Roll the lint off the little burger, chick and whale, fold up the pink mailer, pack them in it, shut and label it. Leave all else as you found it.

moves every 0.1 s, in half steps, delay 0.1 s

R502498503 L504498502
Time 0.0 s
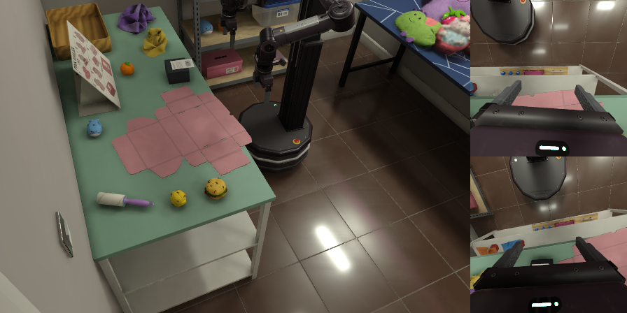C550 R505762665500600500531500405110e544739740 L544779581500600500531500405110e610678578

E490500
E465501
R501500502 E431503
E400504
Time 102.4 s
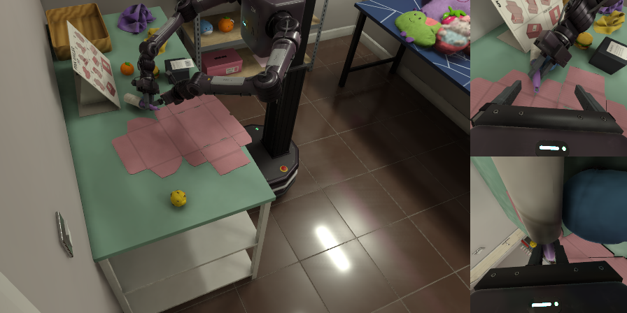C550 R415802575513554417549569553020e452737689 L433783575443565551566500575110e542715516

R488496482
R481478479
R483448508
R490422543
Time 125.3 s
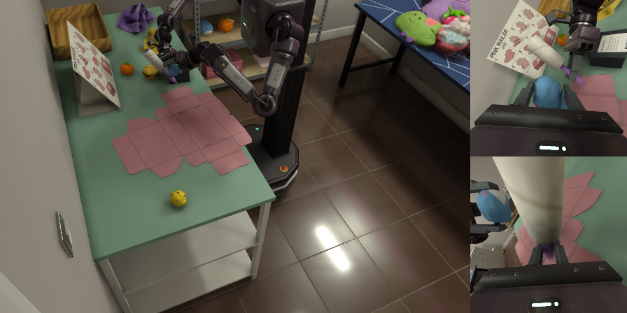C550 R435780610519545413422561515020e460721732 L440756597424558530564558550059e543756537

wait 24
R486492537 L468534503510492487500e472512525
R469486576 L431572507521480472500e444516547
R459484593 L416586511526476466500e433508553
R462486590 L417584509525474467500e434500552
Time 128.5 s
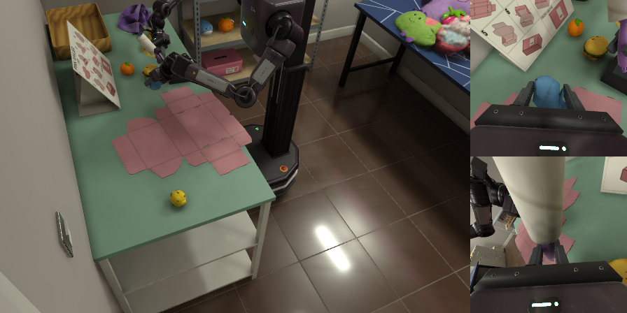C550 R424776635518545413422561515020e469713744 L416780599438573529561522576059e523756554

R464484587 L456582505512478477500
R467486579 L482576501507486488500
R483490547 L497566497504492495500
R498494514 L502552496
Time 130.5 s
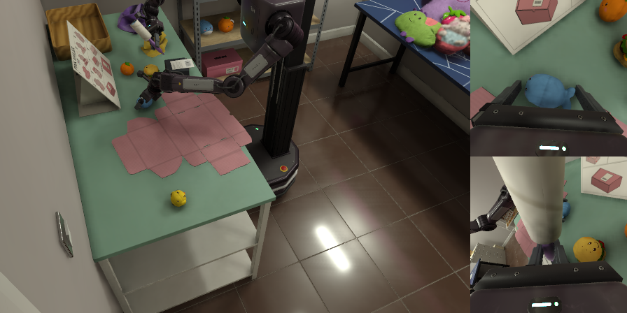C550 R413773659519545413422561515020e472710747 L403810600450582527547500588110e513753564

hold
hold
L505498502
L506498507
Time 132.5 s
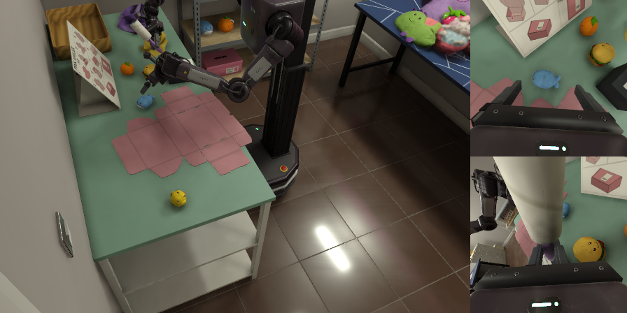C550 R413773659519545413422561515021e472710747 L415783596450582527547500588110e517754559

B499511501
B497520502
L508498492 B496528503
B496536503
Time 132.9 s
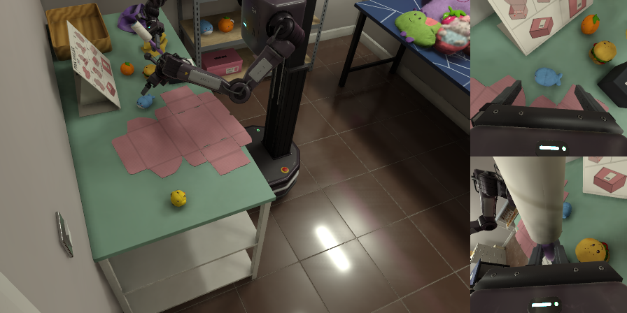C550 R415773655519545413422561514021e474710743 L416783593450582526547500588110e520754555

B496543504
B495549505
B494554505
B493558505
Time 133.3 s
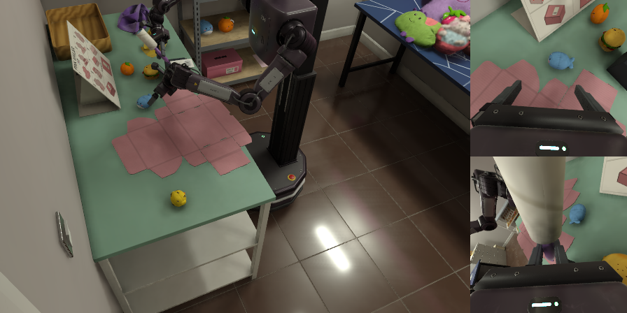C550 R425773637520545413422561514021e482710726 L427783574449582526545500589110e530754538

B492563506
B492566507
B492568507
B492569506
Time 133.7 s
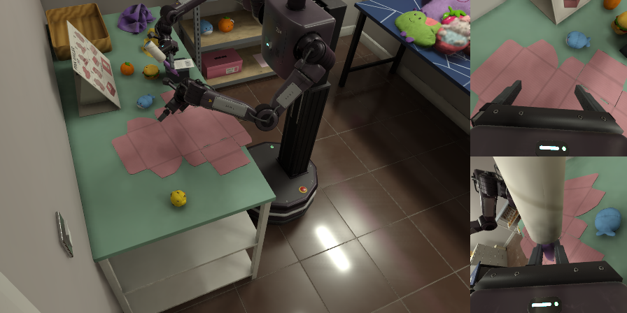C550 R437773614521545413422561512021e494710701 L440783552449582525544500590110e546754514

B492569506
B492568507
B492567507
B492565506
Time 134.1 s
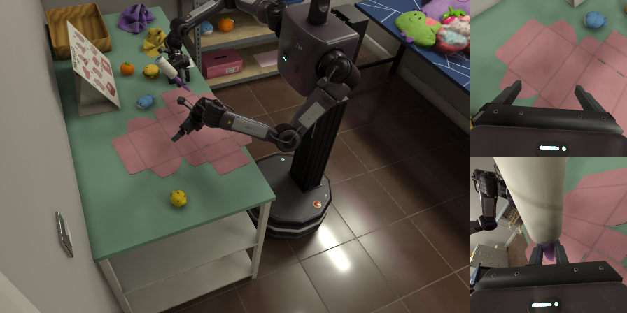C550 R453773585523545414421561511021e509710673 L458783523448582524542500591110e564754487

B493561505
B493556505
B494550505
B495544505
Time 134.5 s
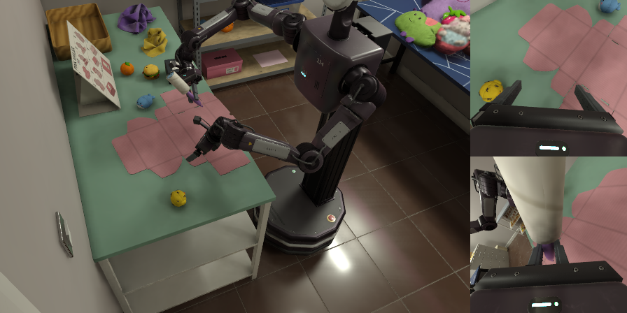C550 R471772556525545414421561509021e522710649 L476783494448582523540500591110e581754464

B496538504
B496531503
B497523502
B498515501
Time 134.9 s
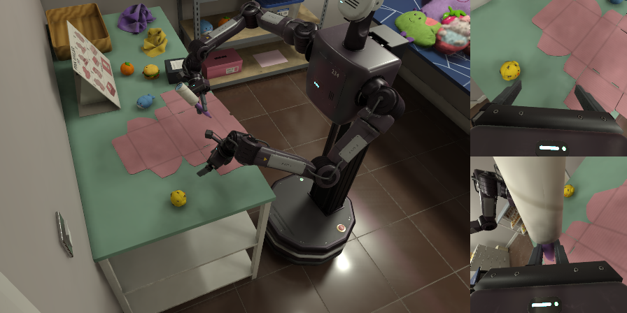C550 R480773540526545415421561508021e531710633 L487783478447582523539500592110e592754449

B500508501
B502497506
B507483520
B514470538
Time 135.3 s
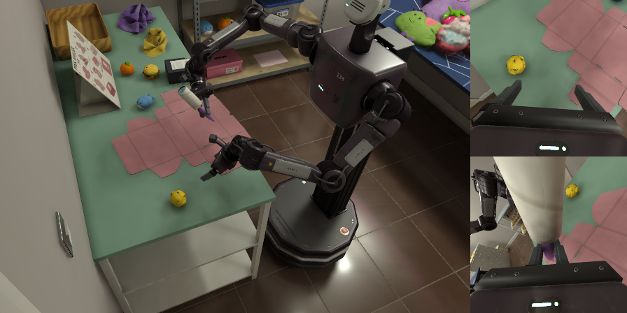C550 R483772536526545415421561508021e532710629 L490783474447582522539500592110e594754446

B520461551
B523456557
B522456556
B519462549
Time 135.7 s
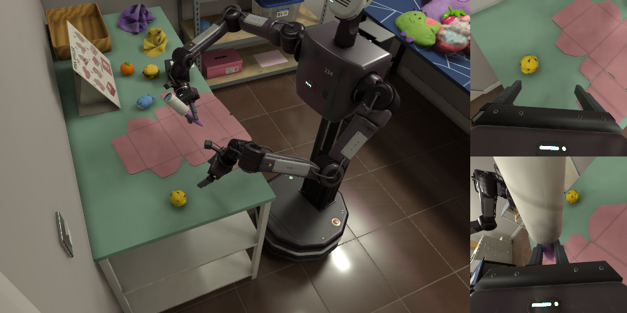C550 R469773525538545419421561496021e505710624 L484783465445582514525500597110e593754452

B514473536
B507486519
hold
hold
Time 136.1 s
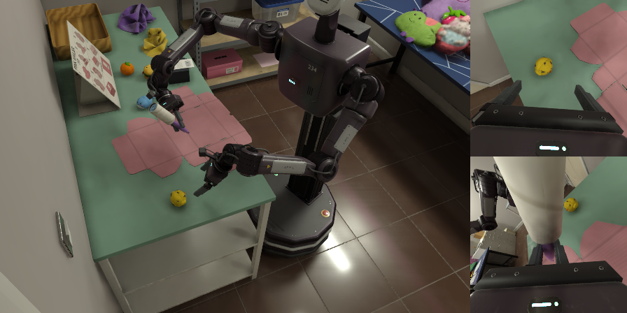C550 R458773515547545424422561487021e484710618 L481783457444582508514500599110e591755456

hold
hold
hold
hold
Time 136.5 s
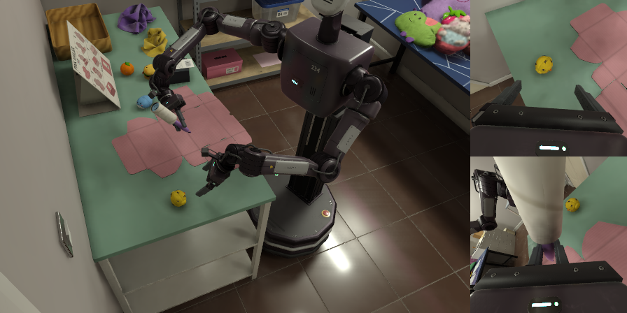C550 R460772515547545424421561488021e485710618 L483783457443582508514500599110e591754456

hold
hold
hold
L507498501500498503500
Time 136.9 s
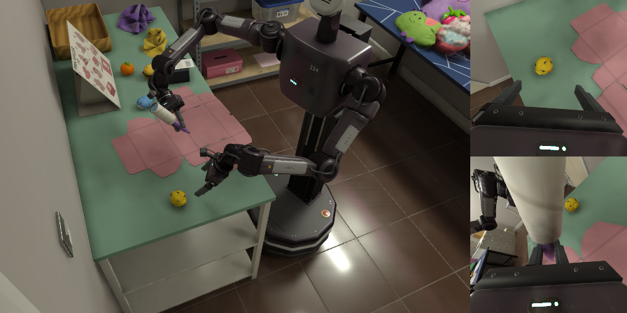C550 R459773515547545424422561488021e485710618 L482783457443582508514500599110e591754456

L530498506500488514500
L557496510501478528500
L572494514501474534500
L571492515501476534500
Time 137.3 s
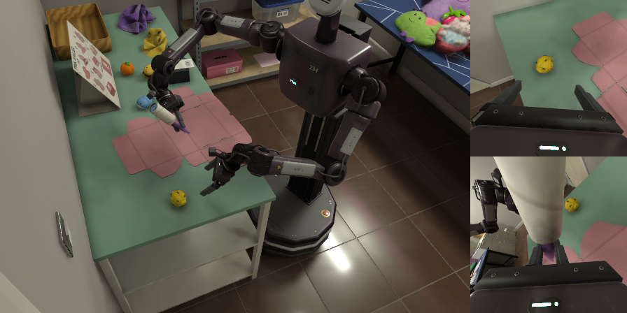C550 R459773515547545424422561488021e485710618 L487783458435576503505501600110e603762457

L546496510501486523500
hold
hold
L500500500
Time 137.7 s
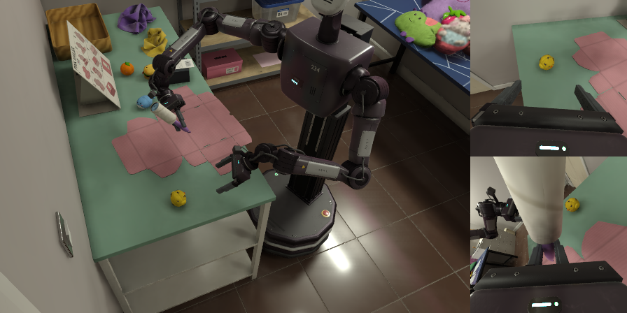C550 R460772516547545424421561488021e484710618 L497782460423564495494500600110e623768460

R507496493503502497500 L504498501
R522488460514508486500
R535480423525516471500
R539470404529520467500
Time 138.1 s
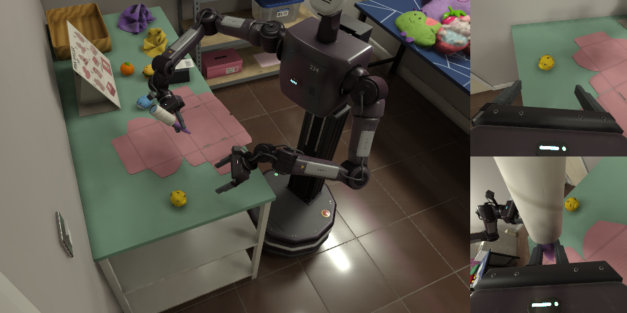C550 R461772512547546425425565492021e484711617 L497782461423564495494500600110e623768460

R539462404530520468500
R539464407532520467500
R540476406532522467500
R540498403532524467500
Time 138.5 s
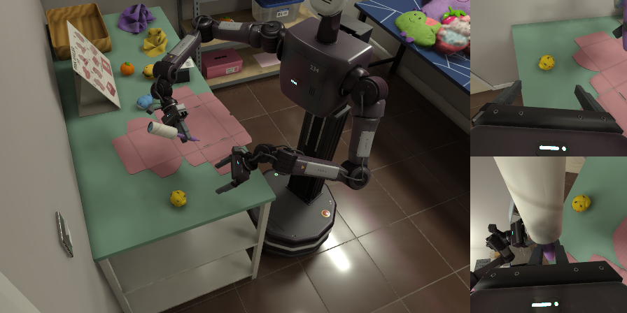C550 R469765491549551429445581520021e479713604 L497782460423564495494500600110e623768460

R539518404532524467500
R537540409529524470500
R535554414528522474500
R535564420528522474500
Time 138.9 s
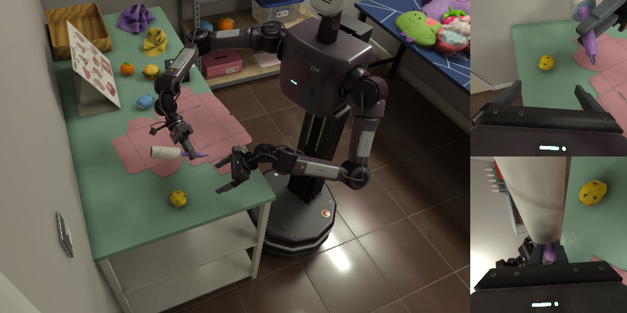C550 R476767472550554433469584544021e476718586 L497782460423564495494500600110e623768460

R531568427528522474500
R523584450526522475500
R514592474524520478500
R507578493515514487500
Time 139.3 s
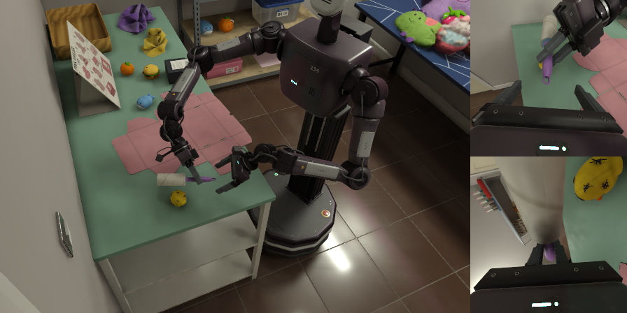C550 R483785454551558437498575566021e479725566 L497782460423564495494500600110e623768460

R504554501
R503528511
R503510520
R501504523
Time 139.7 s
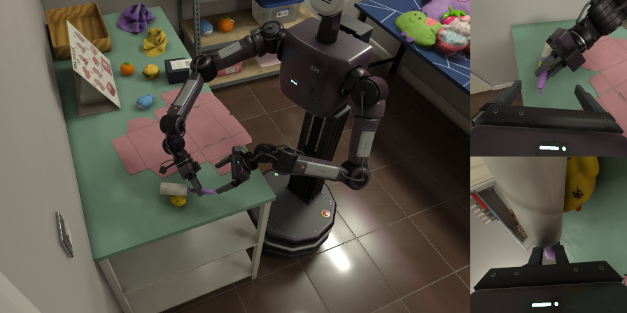C550 R484798453551559438506570571021e481730562 L497782460423564495494500600110e623768460

R502500521
R500482520
R500462520501500496500
R492464528500500480500
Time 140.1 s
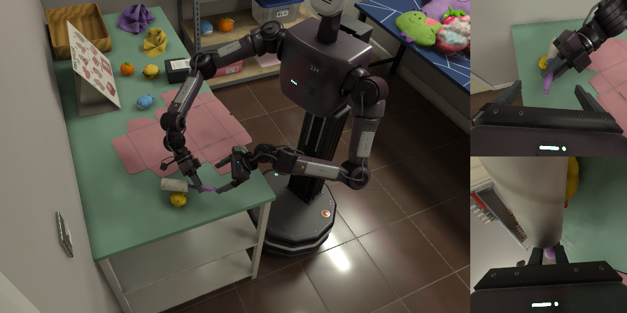C550 R484798457551559438506570571021e480731567 L497782460423564495494500600110e623768460

R488480536498498465500
R492504514498498473500
R503520489
R510522490501500499500
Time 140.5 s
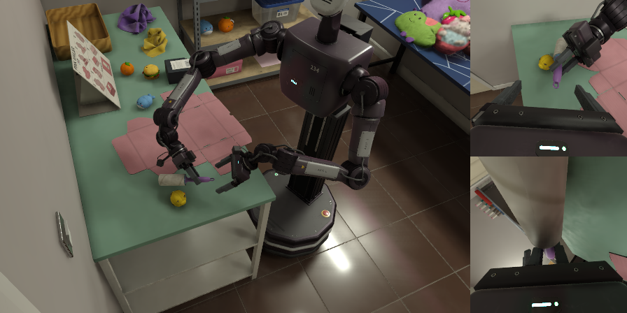C550 R481794463561549437518568571021e480730567 L497782461423564495494500600110e623768460

R510516504
R507512513
R506508517
R502494527
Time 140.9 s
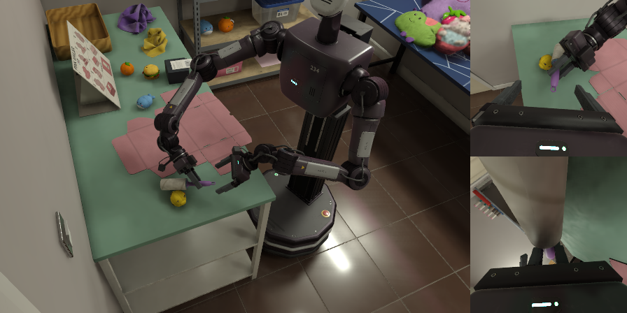C550 R482798462562548438519568571021e481732565 L497782460423564495494500600110e623768460

R499482533
R501484523
hold
hold
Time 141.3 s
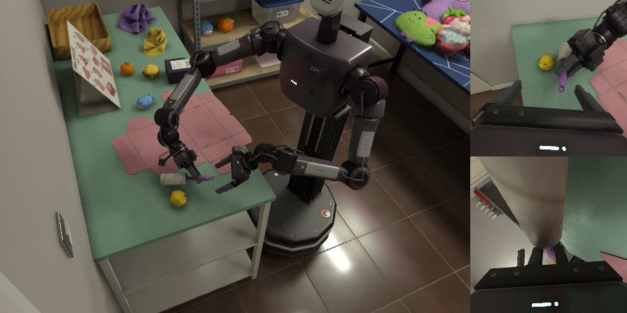C550 R482796468561549438519568571021e480732572 L497782461423564495494500600110e623768460

R503498500
R497494494500506500500
R474480467508530494500
R447464436518558487500e506514506
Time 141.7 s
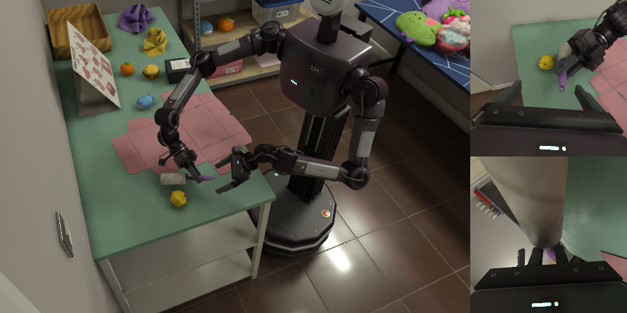C550 R482796467560548437520567571021e480732572 L497782460423564495494500600110e623768460

R434456421518570481500e507516501 Le494504506
R431454418512574478500
R431454418508574477500
R433458422504574476500
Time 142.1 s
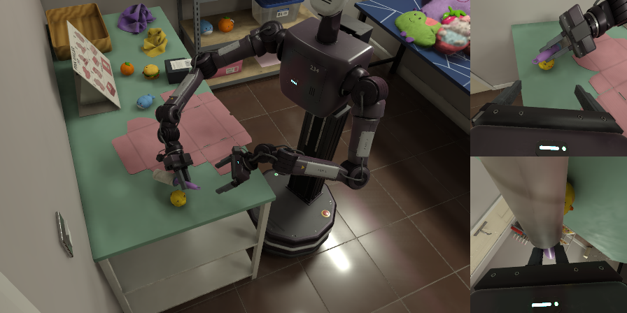C550 R468788451533551420560554559021e482736573 L497782460423564495494500600110e623769460

R446496438498574473500
R461532457492570473500
R491544478493544485500
R518534490
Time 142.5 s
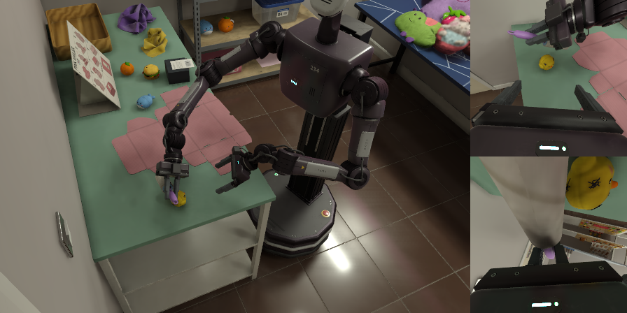C550 R456787438497548412591538517021e487745569 L497782460423564495494500600110e622769460

R515522493
R503514491500500500500
R496512490
R493508490
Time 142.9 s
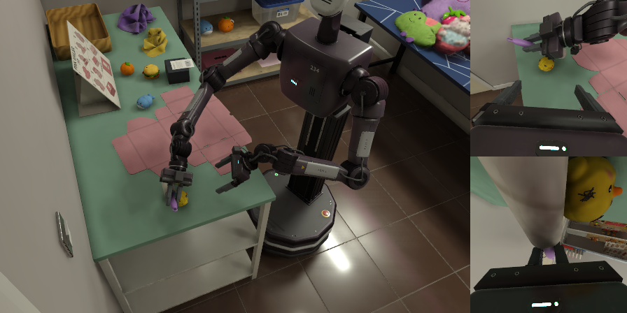C550 R457793435491546412593536510021e490748567 L497782460423564495494500600110e622769460

R480494495
R470482499
R479484502
hold
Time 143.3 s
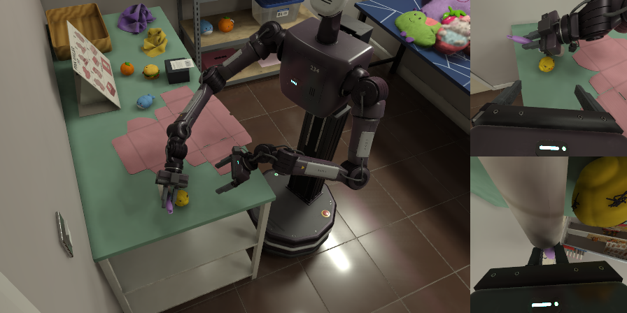C550 R454793434491546412593536510021e490747564 L497782460423564495494500600110e623769460

hold
hold
hold
R513466504501514473500
R526436505503528445500
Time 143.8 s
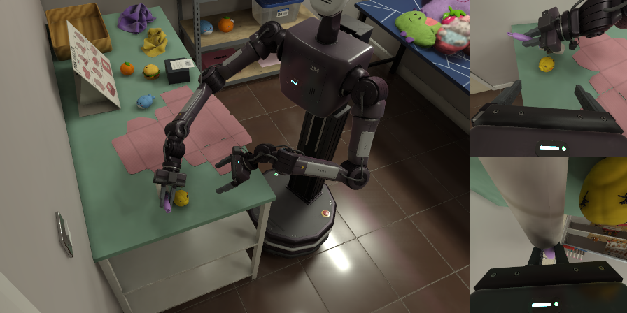C550 R452792434491546412593536510021e489746563 L497782460423564495494500600110e623769460

R540442507503534433500
R548472507501536429500
R547516506502540428500e525528491
R537548505504538432500
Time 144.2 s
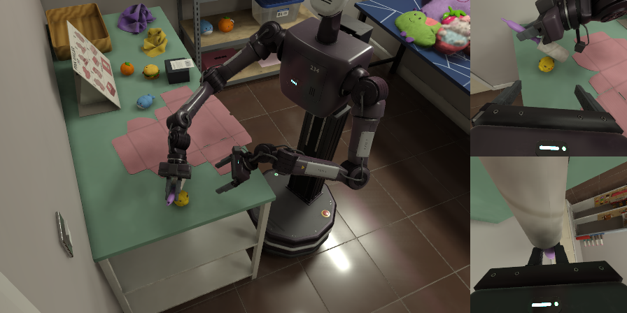C550 R459782435493551414598490486021e491749565 L497782460423564495494500600110e623769460

R511552503502524458500
R490540502
R491522497
R504514493500500500500
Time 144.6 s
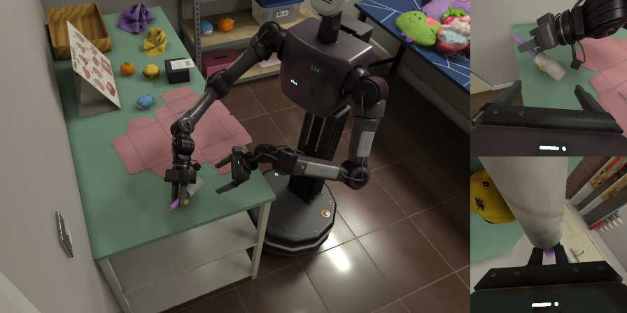C550 R463791435495554416586459468021e496754563 L497782460423564496494500600110e623768460

R510508490
R512506490
R522492491
R531480494
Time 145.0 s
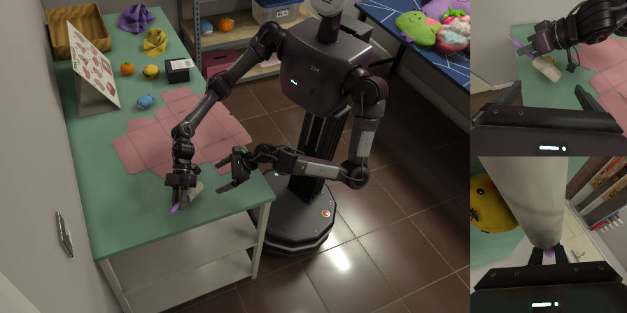C550 R463795433495554416586459468021e497754561 L497782460423564495494500600110e623768460

R521482498
R510492501
hold
R501498501
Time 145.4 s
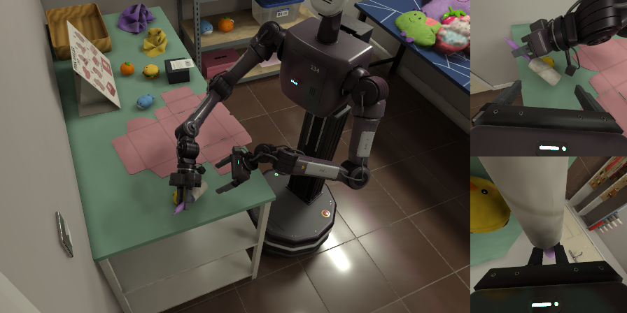C550 R467792432495554416586459468021e498755562 L497782460423564495494500600110e623768460

hold
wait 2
R500496503
hold
hold
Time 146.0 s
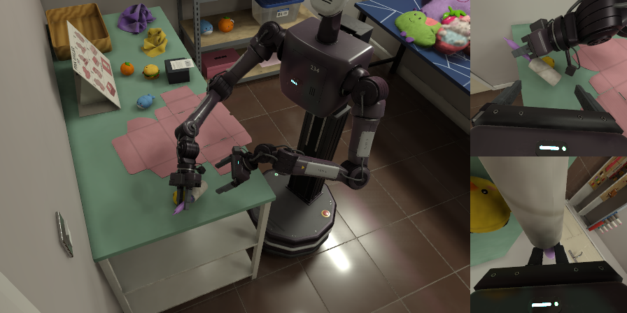C550 R467792432495554416586459468021e498755562 L497782460423564495494500600110e623768460

hold
R480492509502526486500
R457486517505554469500
R441496521502564463500
R433508524498566468500
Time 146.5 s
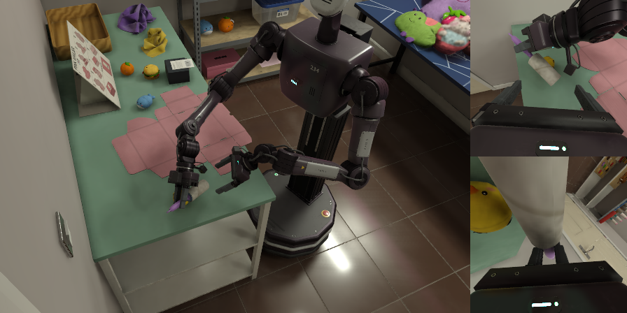C550 R464791433488556418577453457021e499757562 L497782460423564496494500600110e623768460

R428514526494566469500
R431514526489566471500e517508483
R438522524487566473500e519508480
R451530522487562476500e522510477
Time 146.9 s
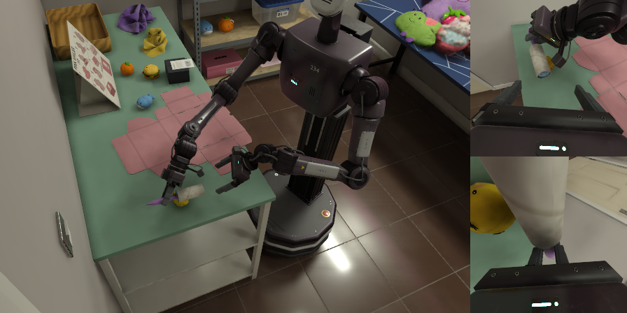C550 R449793438465560428533437430021e504760560 L497782460423564495494500600110e623768460

R474534525491538486500e517510491
R494530527497514497500
R500522517
R501514501
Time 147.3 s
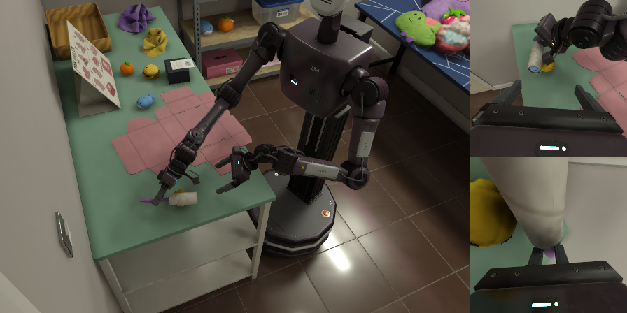C550 R440801444449561439498429430021e508763559 L497782460423564496494500600110e623769460

R503512491
R503510489
R502498477
R501478467
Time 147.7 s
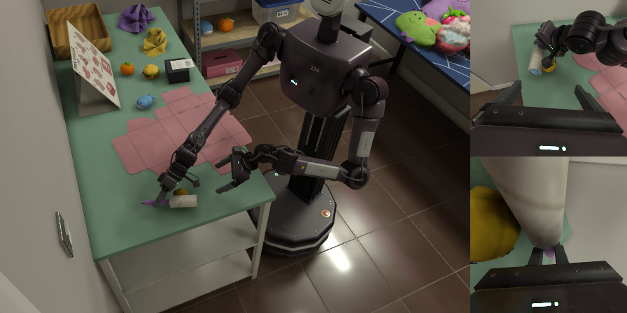C550 R440804443449561440498429430021e508763557 L497782460423564495494500600110e623769460

R491450475
R481432488
R464430491
R447438489499500499500
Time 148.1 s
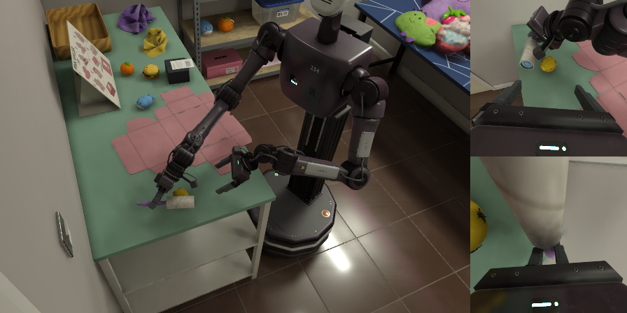C550 R438797437449561440498429430021e507759552 L497782460423564496494500600110e623769460

R440442485
R444446486
R469464492
R492486500
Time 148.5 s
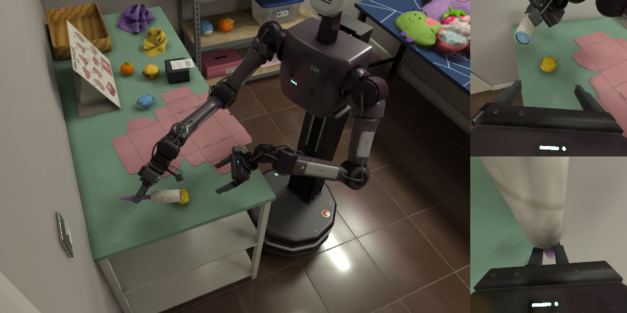C550 R425783434449561439498429430021e501749544 L497782460423564495494500600110e623769460

hold
hold
hold
hold
hold
